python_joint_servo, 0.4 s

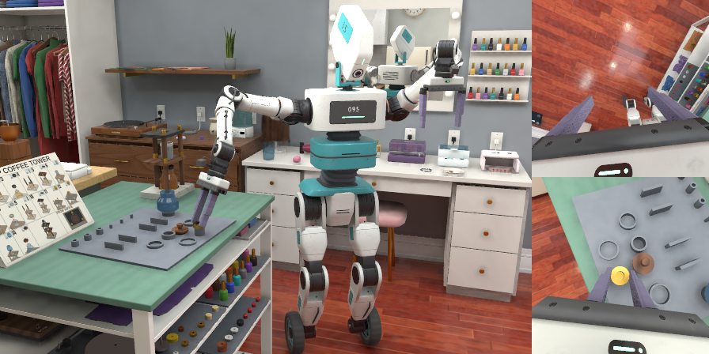R joints -50 115 13 77 88 -46 75, 468 -673 58, 20 -39 -90, -89 -45 0, 40. L joints 138 25 -123 72 -47 97 -144, 497 195 375, 0 0 -100, 0 -100 0, 128. Torso joints 390. Base. Camera 2146 -770 654, -95 19 -25, 20 98 0
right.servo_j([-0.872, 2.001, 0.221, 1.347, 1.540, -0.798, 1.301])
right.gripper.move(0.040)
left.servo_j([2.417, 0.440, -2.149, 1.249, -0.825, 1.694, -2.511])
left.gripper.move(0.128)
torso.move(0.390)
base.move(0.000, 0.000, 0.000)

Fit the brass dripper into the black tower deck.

right.servo_j([-0.721, 1.976, 0.189, 1.382, 1.535, -0.903, 1.272])
right.gripper.move(0.032)
left.servo_j([2.417, 0.441, -2.149, 1.250, -0.825, 1.694, -2.511])
